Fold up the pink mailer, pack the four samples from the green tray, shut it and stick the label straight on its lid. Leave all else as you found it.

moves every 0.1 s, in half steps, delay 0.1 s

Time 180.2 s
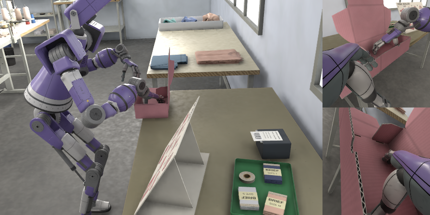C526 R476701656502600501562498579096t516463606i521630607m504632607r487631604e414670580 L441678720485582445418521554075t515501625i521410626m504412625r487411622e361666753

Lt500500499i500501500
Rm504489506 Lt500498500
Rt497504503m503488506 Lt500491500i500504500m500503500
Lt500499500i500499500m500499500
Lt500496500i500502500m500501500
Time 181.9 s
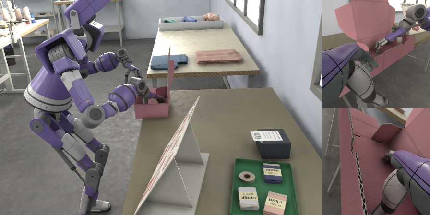C526 R476701656502600501562498578096t515463605i521630607m504632607r487631604e414670580 L445685718488579440416524548067t515494625i521412626m504412625r487411622e362669749

L555538481491486507500
Rm503484507 L556518477492486511500
L550502470492486513500e538518485
L544492461490486515500
L532486454490486515500
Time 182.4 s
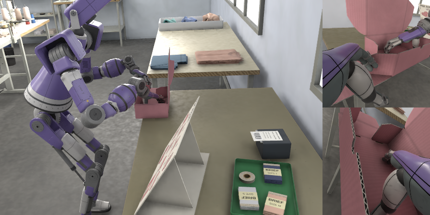C526 R476701656502600501562498579096t515463605i521630607m504631608r487631604e414670580 L459691711490573432409520535067t515494625i521412626m504413625r487411622e370674744

L521482446490486515500
L510482441488484515500
Rm502484507 L500488441486484516500i501498500
Rm502483508 L491494444486486514500
L489500450488486513500i501498500
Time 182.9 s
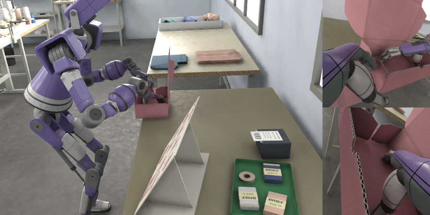C526 R476701656502600501562498579096t515463605i521630607m504631608r487631604e414670580 L462687697490563423403509521067t515495625i521413626m504412625r487411622e373678738

L489502460490488511500
R497524496 L492504473493492507500i501499500
Rt496505505m502485507 L496504483
Rm502486507 L499502494498500502500
hold
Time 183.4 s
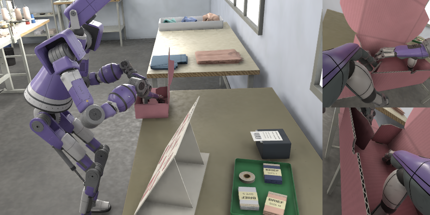C526 R476701656502600502562497579096t514463605i521630607m505629609r487631604e414670580 L459687689492558419401504513068t515495625i522411625m504412625r487411622e368679731

Rt497505504m501487507 L502502500
Rm501488507
Li500501500
Li499500500m500503500r500503500
Rm501489506 L502502498t500494500m500508500r500508500
L503504496t500491500m500512500r500512500
Rm500490506 L503506490t500490500m500512500r500512500
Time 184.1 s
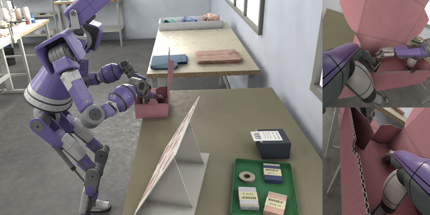C526 R476701656503600502562497579096t515463605i521630607m505628609r487631604e414670580 L459687688492557418401504513063t515492625i521411625m504417626r487416622e368679731

L504506488t500491500m500512500r500512500
Rm500491506 L504506486t500491500m500498500r500512500
L504506488t500491500r500512500e502500502
L505504491t500490500r500512500e500498512
Rt498506504m500492505 L503504494t500489500r500503500e500496516
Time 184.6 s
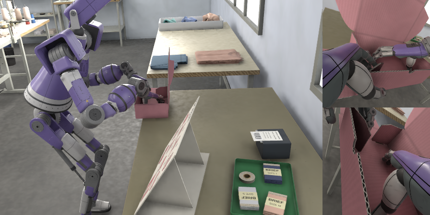C526 R475701656502600502561497579096t514463605i521630607m504629609r487631604e414670580 L460688685492557418401504513047t515478625i521411625m504421626r487434622e368679730

Lt500488500r500498499e499496510
Lt501493498i500506500m500505499r500485499
Rt498506505m500493505 Lt502484493i500514499m500510498r500488500
Lt502484493i500515499m500511498r500493500
Rm501494505 Lt500492497i500508500m500507499r500501500
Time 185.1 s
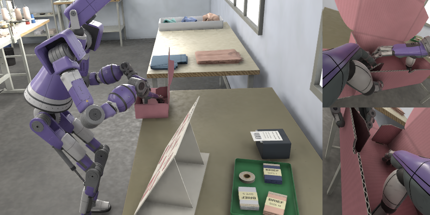C526 R475701656503600502561497579096t514463605i521630607m504629609r487631604e414670580 L459688685491557418401504513024t516462622i521420625m504426625r487425622e368679732

Lt500493498i500503500m500504500
Lt500492498i500502500m500503500
Rt499505504m500494504 Lt501490497i500505499m500504500r501502500
Rt499505505m500495504 Lt501488496i500506499m500504499r501503500
Lt501487495i500506499m500505499
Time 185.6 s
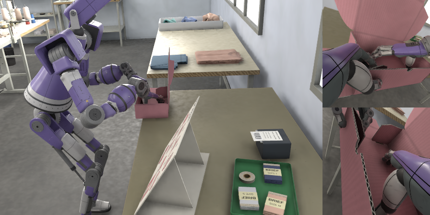C526 R475701656503600502561497579096t514463605i521630607m504629609r487631604e414670580 L459688685491557418401504513014t516458622i521427625m504432625r488428621e367679732

Rm501495504 L506500501t502487495i500505499m500505499r500503500
Lt502487495i500504499m500505499r500503499
Rm502495504 Lt502486494i500505499m500505499
Rt499505504 Lt502485494i500505500m500505499r500503500
Lt503484493i500505499
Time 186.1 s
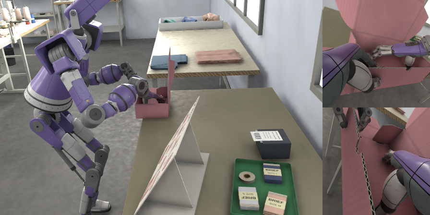C526 R476701656502600501562498579096t515463606i521630607m503630609r487631604e414670580 L459688685491557418401503513005t515455621i521433623m504436624r488432621e367679732

Rm503496504 Lt503483492i500505499m500505498
Rm503496503 Lt503481491i500506498m500506498r500503500
Lt503480491i500507498m500507498r500503499
Lt504479490r500503499
Lt504478489i500508498m501508498r500503499
Rm503496504 Lt504476488i500510497m501509497
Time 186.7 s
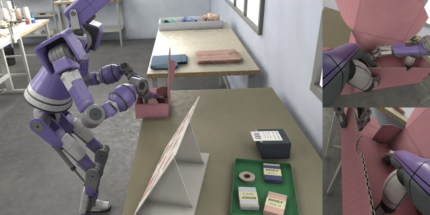C526 R476701656502600501562498579096t515463606i521630607m503630608r487631604e414670580 L459688685491557418401504513004t515454622i521434624m504437625r488437620e367679732

Lt504476487
Rm504496504 Lr500501500
hold
Li499510497r500501500
hold
Rm504497503
hold
hold
L502502500
hold
hold
Rm503497503
hold
Rt498506504 Lt504477488i500511497m500510496r500502500
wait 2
Rt498505504 Lt503482492i500509498m500508497
Rm503497503 L504500499t501494497i500503499m500503499r500501500
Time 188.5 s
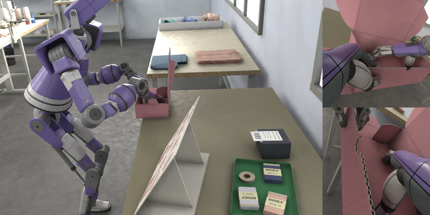C526 R476701656502600501562498578096t515464606i521630607m504630608r487631605e414670580 L459688685492557418401504513003t516453622i521434624m504437625r488439621e367679732

L506500499t500501500i500499500m500499500r500499500
Li500498500m500498500r500498500
Rt499504503 Lt500501499i500497500m500497500r500497500
Rm502496504 Lt500501499i500497500m500497500r500497500
Lt500507500i500494500m500495500r500494500
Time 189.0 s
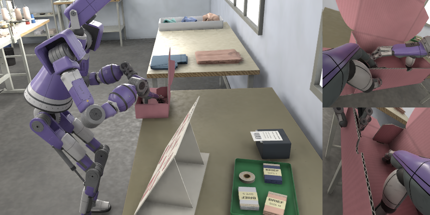C526 R476701656502600501562498579096t515464606i521630607m505632607r487631604e414670580 L460688685492557418401504513010t515457622i521431624m503434625r488437621e368679732

Rm501495504 Lt500522501i500486501m500490500r500489501
Lt500529502i500477501m500486500r500485501
Rm500495504 Lt500527502i500474500m501483500r500483501
Lt500519501i500485500m501484500r500486500
Rm500494504 Li500496500m501487500r500491500
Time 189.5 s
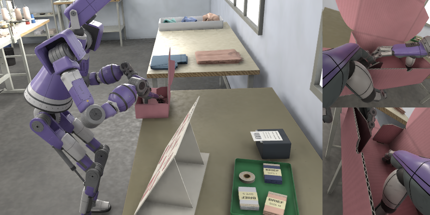C526 R476701656502600501562498579096t515464606i521630607m505632607r487631604e414670580 L460688685492557418401504513062t515487624i521404625m504416625r488418622e368679732

Rt499504503 Li500504500m500491499
Rm500494505 Li500505500m500499500r500498500
Li500505500m500504500
Rt499503503 Lm500506500
Rt500503503m500493505
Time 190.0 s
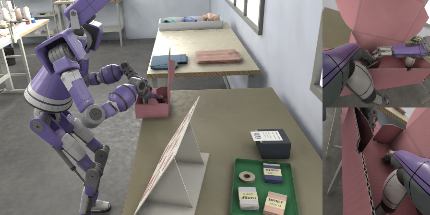C526 R476701656502600501561498579096t514464606i521630607m504631608r487631605e414670580 L460688685492557418401504513072t515494625i521406625m504409625r488412622e368679732

hold
hold
L501500504
L501498508i501502501
L502496518502502498500i501501501
Rm500493505 L504494527504504497500i501500500
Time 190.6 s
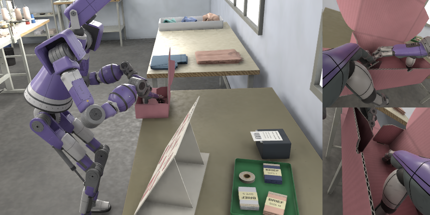C526 R476701656502600501561498579096t515463605i521630607m504631608r487631604e414670580 L460688686492557418401504513070t515494625i521408626m504412625r488412622e368679733

L511492540507508493500i500499500
L516490549512512489500
Rm500492505 L521490551516518486500
L523490552518522484500
L522490547520524485500i499502500
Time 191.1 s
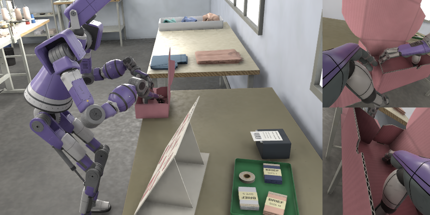C526 R476701656502600501561498579096t515463605i521630607m504631608r487631605e414670580 L463686698489566426404511525070t515494625i522407626m504412625r488412622e373676742

L517492541520522485500i500503500
L517492539519522480500i500504500
L517494541515522480500i500504500
Rm500492505 L514496544509520477500e520492515
L514498548503520474500
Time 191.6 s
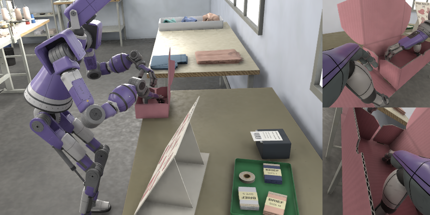C526 R476701656502600501561498579096t515463605i521630607m504631608r487631604e414670580 L467684710487579440414522546068t515494625i521411626m504412625r488412622e382671753

L513502550500518474500
Rm500491505 L515504554496518471500
L515504554494518471500
L515504552494518471500
L514502548496516473500
